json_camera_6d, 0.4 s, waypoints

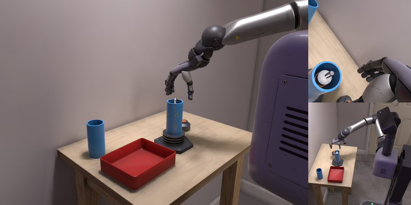R 78 -27 814, -1 95 32, -78 -21 59, 67, tips 13 -1 105, 17 79 105, 3 79 106, -11 79 102. Base. Camera 380, 1 -95 -31
{"arm": {"position": [0.078, -0.027, 0.814], "rotation": [-0.620, 0.239, -0.747, -0.784, -0.206, 0.585], "gripper": 0.067, "thumb": [0.013, -0.001, 0.105], "index": [0.017, 0.079, 0.105], "middle": [0.003, 0.079, 0.106], "ring": [-0.011, 0.079, 0.102]}, "base": [0.000, 0.000, 0.000]}

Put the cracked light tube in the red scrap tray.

{"arm": {"position": [0.061, 0.009, 0.772], "rotation": [-0.619, 0.238, -0.748, -0.785, -0.201, 0.586], "gripper": 0.068, "thumb": [0.012, -0.001, 0.105], "index": [0.017, 0.079, 0.105], "middle": [0.003, 0.080, 0.105], "ring": [-0.011, 0.079, 0.102]}, "base": [0.000, 0.000, 0.000]}
